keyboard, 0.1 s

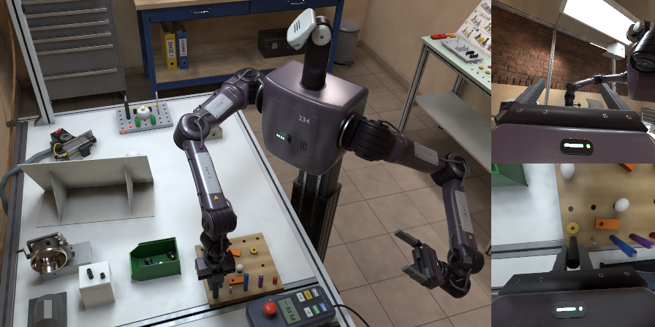R -54 1200 821, 0 100 0, 96 0 29, 19. L 452 964 776, -82 -57 7, 9 0 100, 110. Base. Camera 1282, 2 65 76, 100 -3 0

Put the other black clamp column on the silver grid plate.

R> r10 x9
